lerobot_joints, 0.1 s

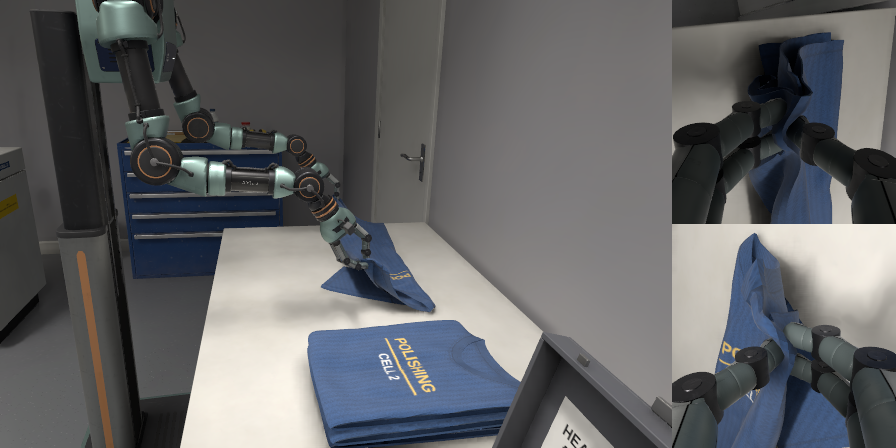R joints 2 7 83 6 -49 163, 560 -291 121, 58 -3 -81, -78 -29 -55, 0, tips 0 -7 145, 12 7 146, -12 7 146. L joints 12 7 70 10 -47 163, 613 285 120, 58 -2 -81, 79 -22 57, 0, tips 0 8 145, 12 -5 146, -12 -5 146. Torso joints 938. Base. Camera 254 -1328 559, 21 93 -31, 98 -22 2
{"right_j1.pos": 1.8, "right_j2.pos": 7.1, "right_j3.pos": 83.0, "right_j4.pos": 5.8, "right_j5.pos": -49.3, "right_j6.pos": 163.2, "right_grip.pos": 0, "right_thumb_x.pos": 0.0, "right_thumb_y.pos": -7.3, "right_thumb_z.pos": 145.1, "right_index_x.pos": 11.5, "right_index_y.pos": 7.4, "right_index_z.pos": 146.0, "right_middle_x.pos": -11.5, "right_middle_y.pos": 7.3, "right_middle_z.pos": 146.0, "left_j1.pos": 12.1, "left_j2.pos": 6.6, "left_j3.pos": 70.3, "left_j4.pos": 10.0, "left_j5.pos": -47.1, "left_j6.pos": 163.2, "left_grip.pos": 0, "left_thumb_x.pos": 0.0, "left_thumb_y.pos": 8.4, "left_thumb_z.pos": 145.2, "left_index_x.pos": 11.5, "left_index_y.pos": -5.0, "left_index_z.pos": 146.2, "left_middle_x.pos": -11.5, "left_middle_y.pos": -4.8, "left_middle_z.pos": 145.9, "t1.pos": 938.3, "forward.pos": 0.0, "left.pos": 0.0, "turn_left.pos": 0.0}

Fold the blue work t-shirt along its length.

{"right_j1.pos": -1.5, "right_j2.pos": 6.8, "right_j3.pos": 83.7, "right_j4.pos": 5.1, "right_j5.pos": -45.3, "right_j6.pos": 163.6, "right_grip.pos": 0, "right_thumb_x.pos": 0.0, "right_thumb_y.pos": 19.6, "right_thumb_z.pos": 128.4, "right_index_x.pos": 11.5, "right_index_y.pos": -12.2, "right_index_z.pos": 135.4, "right_middle_x.pos": -11.5, "right_middle_y.pos": -13.6, "right_middle_z.pos": 134.9, "left_j1.pos": 9.1, "left_j2.pos": 6.9, "left_j3.pos": 71.2, "left_j4.pos": 11.2, "left_j5.pos": -43.6, "left_j6.pos": 163.0, "left_grip.pos": 0, "left_thumb_x.pos": 0.0, "left_thumb_y.pos": -19.6, "left_thumb_z.pos": 127.6, "left_index_x.pos": 11.5, "left_index_y.pos": 16.3, "left_index_z.pos": 134.9, "left_middle_x.pos": -11.5, "left_middle_y.pos": 15.5, "left_middle_z.pos": 134.7, "t1.pos": 938.3, "forward.pos": -0.2, "left.pos": 0.0, "turn_left.pos": 0.0}
